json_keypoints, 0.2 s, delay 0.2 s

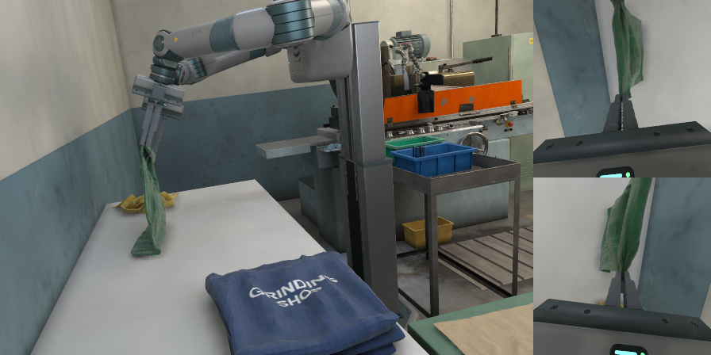R 683 105 1098, 40 10 -91, 92 -2 40, 6. L 684 351 1156, 40 -10 -91, -92 -2 -40, 4. Base. Camera 612 1535 1287, -20 -95 -23, -97 23 -11
{"right": {"points": [635.3, 92.8, 1207.7, 670.9, 105.6, 1093.1, 695.2, 105.1, 1103.6]}, "left": {"points": [635.6, 363.2, 1265.5, 672.6, 351.0, 1151.4, 694.4, 351.4, 1160.9]}, "base": [0.0, 0.0, 0.000]}

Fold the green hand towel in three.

{"right": {"points": [577.6, 93.1, 1160.2, 607.6, 105.6, 1044.1, 630.5, 105.1, 1052.5]}, "left": {"points": [579.4, 364.8, 1220.0, 610.0, 352.9, 1104.0, 631.0, 353.2, 1111.7]}}
